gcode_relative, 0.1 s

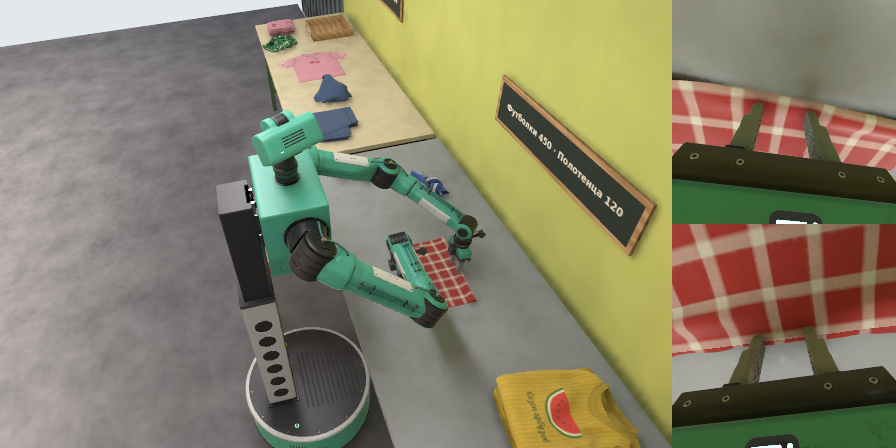R 447 11 815, 10 0 -100, -1 -100 0, 46. L 675 12 817, -10 0 -99, -1 -100 0, 47. Base. Camera -23 -1190 2297, 13 73 -68, 97 -23 -6

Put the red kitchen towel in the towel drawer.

T1 G91 G1 X0.1 Y0.1 Z-1.1
T2 G91 G1 X0.0 Y-0.5 Z-1.7
